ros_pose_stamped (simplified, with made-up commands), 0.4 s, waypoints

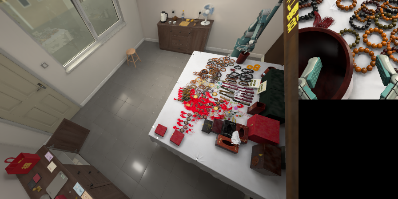R 478 -6 944, 79 -40 -46, -46 -89 0, 70. Base. Camera 2508 -292 2230, -39 -40 -83, -51 84 -16
pose: {position: {x: 0.4777, y: -0.0061, z: 0.9439}, orientation: {x: 0.832, y: -0.200, z: 0.503, w: 0.122}}
gripper: {position: 0.0700}
base: {forward: 0.0000, left: 0.0000, turn_left: 0.000}

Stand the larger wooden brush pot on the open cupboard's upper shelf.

pose: {position: {x: 0.4779, y: -0.0063, z: 0.9417}, orientation: {x: 0.834, y: -0.204, z: 0.498, w: 0.122}}
gripper: {position: 0.0300}
